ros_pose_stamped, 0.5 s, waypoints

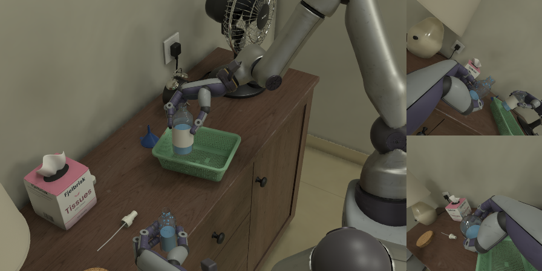R 537 -271 175, 36 73 -58, 90 -43 2, 45, tips 17 17 137, 25 77 138, 6 80 138, -14 76 134. L 559 50 153, -11 -98 -19, -99 12 -6, 31, tips 17 -26 137, 24 -73 138, 6 -74 138, -14 -72 134. Camera 473 698 933, 1 -77 -63, -100 1 -2
right_pose: {position: {x: 0.5370, y: -0.2713, z: 0.1755}, orientation: {x: -0.749, y: -0.478, z: -0.394, w: 0.235}}
right_gripper: {position: 0.0454}
right_thumb: {thumb_x: 0.0172, thumb_y: 0.0168, thumb_z: 0.1370}
right_index: {index_x: 0.0248, index_y: 0.0774, index_z: 0.1380}
right_middle: {middle_x: 0.0055, middle_y: 0.0800, middle_z: 0.1384}
right_ring: {ring_x: -0.0140, ring_y: 0.0761, ring_z: 0.1337}
left_pose: {position: {x: 0.5593, y: 0.0501, z: 0.1531}, orientation: {x: 0.497, y: -0.590, z: 0.437, w: 0.463}}
left_gripper: {position: 0.0308}
left_thumb: {thumb_x: 0.0171, thumb_y: -0.0261, thumb_z: 0.1366}
left_index: {index_x: 0.0244, index_y: -0.0729, index_z: 0.1382}
left_middle: {middle_x: 0.0055, middle_y: -0.0738, middle_z: 0.1379}
left_ring: {ring_x: -0.0137, ring_y: -0.0724, ring_z: 0.1337}

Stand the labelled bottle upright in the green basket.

right_pose: {position: {x: 0.5124, y: -0.3077, z: 0.1179}, orientation: {x: -0.740, y: -0.512, z: -0.358, w: 0.249}}
right_gripper: {position: 0.0308}
right_thumb: {thumb_x: 0.0187, thumb_y: 0.0497, thumb_z: 0.1289}
right_index: {index_x: 0.0229, index_y: 0.0587, index_z: 0.1330}
right_middle: {middle_x: 0.0055, middle_y: 0.0685, middle_z: 0.1349}
right_ring: {ring_x: -0.0142, ring_y: 0.0734, ring_z: 0.1331}
left_pose: {position: {x: 0.5592, y: 0.0503, z: 0.1532}, orientation: {x: 0.497, y: -0.590, z: 0.437, w: 0.463}}
left_gripper: {position: 0.0160}
left_thumb: {thumb_x: 0.0189, thumb_y: -0.0561, thumb_z: 0.1276}
left_index: {index_x: 0.0234, index_y: -0.0551, index_z: 0.1328}
left_middle: {middle_x: 0.0055, middle_y: -0.0640, middle_z: 0.1345}
left_ring: {ring_x: -0.0136, ring_y: -0.0677, ring_z: 0.1324}
